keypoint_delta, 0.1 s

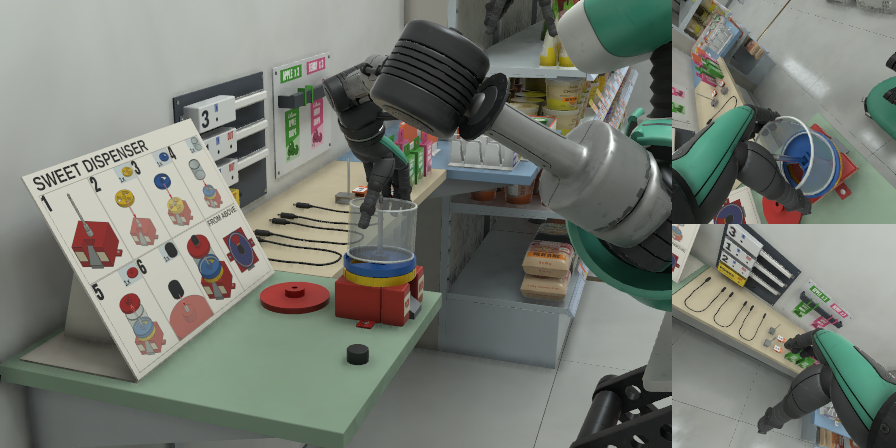R 341 145 1631, 0 100 0, -89 0 45, 96, tips 15 -12 123, 21 106 124, 4 106 125, -13 107 122, -28 104 102. L 70 386 1252, -8 99 -7, -51 -11 -85, 96, tips 15 17 121, 21 -110 123, 4 -104 125, -12 -102 121, -28 -100 104. Base. Camera 539, 0 30 95, 100 1 0

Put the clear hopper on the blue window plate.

R500500500 L501501502502502506499499498t501486504i499512504m500500500r500500500l500499499 B500500500
